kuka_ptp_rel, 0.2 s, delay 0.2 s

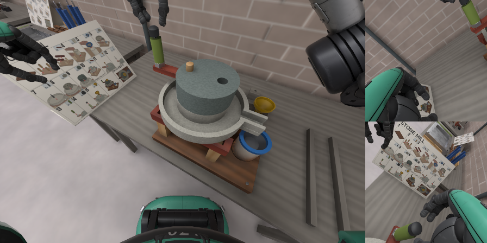R joints 106 12 -54 84 78 -93 10, 527 66 378, 3 -5 -100, 54 84 -2, 36, tips 15 22 124, 23 73 125, 6 72 125, -10 40 65, -21 38 58. L joints 18 57 35 129 82 -88 1, 448 330 295, 23 -11 -97, -88 41 -26, 13, tips 15 -27 124, 15 -68 125, 7 -43 74, -10 -40 66, -22 -39 59. Torso joints 162. Base. Head 0 42. Camera 181 0 470, 57 0 -82, 0 -100 0

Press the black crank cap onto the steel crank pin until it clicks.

R: PTP_REL {A1 -0.29, A2 0.20, A3 0.63, A4 0.03, A5 0.64, A6 0.05, A7 0.26}
R: GRIP(26.8)
R: SET_index({index_x 0.0, index_y -1.7, index_z 0.0})
R: SET_middle({middle_x 0.0, middle_y -1.7, middle_z 0.0})
L: PTP_REL {A1 -0.04, A2 -0.06, A3 0.08, A4 -0.01, A5 0.01, A6 -0.04, A7 -0.06}
L: GRIP(13.5)
